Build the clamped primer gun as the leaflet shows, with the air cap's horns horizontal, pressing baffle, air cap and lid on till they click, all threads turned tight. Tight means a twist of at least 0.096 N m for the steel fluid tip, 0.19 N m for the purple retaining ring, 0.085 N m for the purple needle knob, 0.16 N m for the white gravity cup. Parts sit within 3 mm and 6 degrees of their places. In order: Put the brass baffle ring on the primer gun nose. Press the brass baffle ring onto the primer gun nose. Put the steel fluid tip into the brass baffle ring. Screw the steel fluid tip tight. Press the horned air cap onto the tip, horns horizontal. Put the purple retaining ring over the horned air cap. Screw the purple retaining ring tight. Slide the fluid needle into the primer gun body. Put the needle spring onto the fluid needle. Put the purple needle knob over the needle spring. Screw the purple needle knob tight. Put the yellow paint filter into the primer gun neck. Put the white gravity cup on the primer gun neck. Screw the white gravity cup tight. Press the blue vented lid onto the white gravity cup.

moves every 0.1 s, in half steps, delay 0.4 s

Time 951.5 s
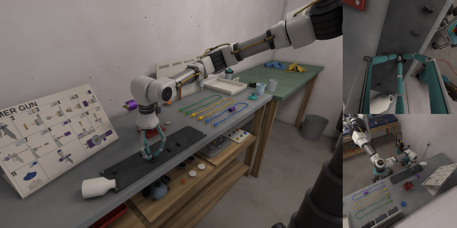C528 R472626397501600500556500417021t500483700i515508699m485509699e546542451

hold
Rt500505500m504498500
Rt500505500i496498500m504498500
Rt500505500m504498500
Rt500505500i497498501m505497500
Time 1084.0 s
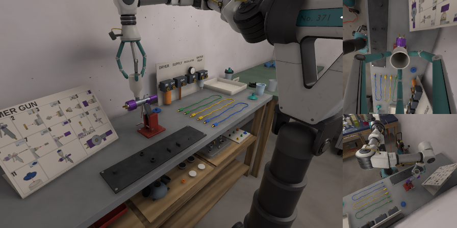C528 R455556444500600500470500595056t500466699i530517699m470518700e533476487

R504498498500636500500t500515496i478488494m522486494
R504496498502640501500m521487494
R504496498500640500500i478489494
R504496498500640500500
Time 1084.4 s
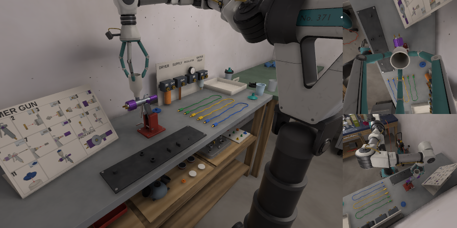C528 R455556444500600500518500598053t500468699i529516699m472517699e533475487

R504496498500640500500i477490494
R504496498500640500500e500480493
R504496498500640500500
R504496498500640500500
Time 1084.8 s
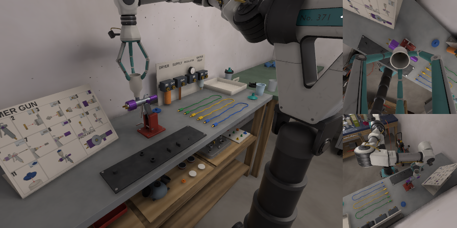C528 R455556444500600500581500558052t500468699i529516699m472517699e534471486

R504496498500640500500
R502496497500640500500
R502498497500640500500
R502496497500640500500
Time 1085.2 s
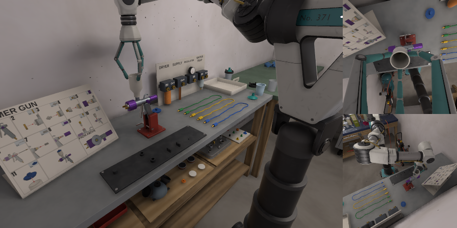C528 R455556444500600500599500485052t500468699i529516699m472516699e534466484

R502496497500640500500e498468483
R502496497500640500500
R502498497500640500500
R504496498500642500500i477491494m520489495
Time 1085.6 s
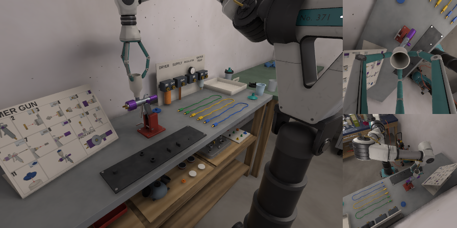C528 R455556444500600500560500420052t500468699i528516699m472516699e534460482

R502496497500640500500
R502496497500640500500
R502496497500634500500e491458468
R502496497502598501500m522489494
